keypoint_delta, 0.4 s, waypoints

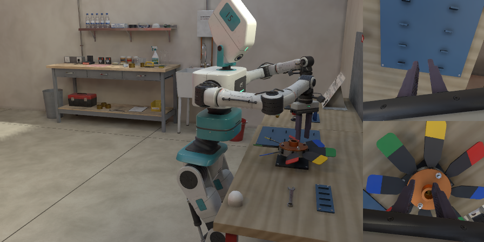R 568 516 1624, 0 100 0, -91 0 -40, 41. L 697 464 2017, 1 100 -1, 3 1 100, 22. Base. Camera 651, 0 26 97, 100 1 0

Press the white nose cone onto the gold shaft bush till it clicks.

R400505391529500523469499478 L500499499500500500500500500 B500500500
